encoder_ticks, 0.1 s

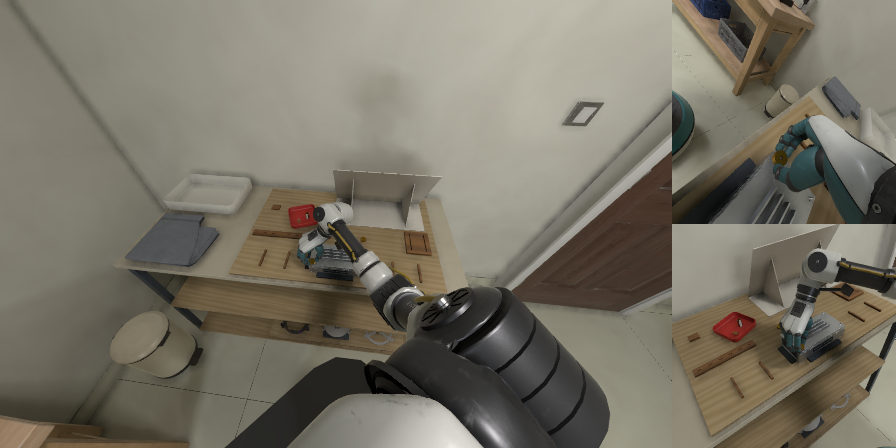R joints 21 22 81 54 -87 -64, 485 -291 78, -1 0 -100, 45 90 -1, 16, tips 14 32 124, 24 63 125, 6 63 124, -10 40 63, -21 40 57. Torso joints 456. Base. Head -39 45. Camera 55 -56 760, 54 -44 -71, -63 -78 0
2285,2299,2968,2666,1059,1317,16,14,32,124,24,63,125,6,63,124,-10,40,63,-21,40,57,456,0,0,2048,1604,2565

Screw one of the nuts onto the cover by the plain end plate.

2186,2282,3096,2528,1201,1633,1,17,49,118,22,52,122,6,53,121,-10,40,60,-21,40,55,456,0,0,2048,1605,2564
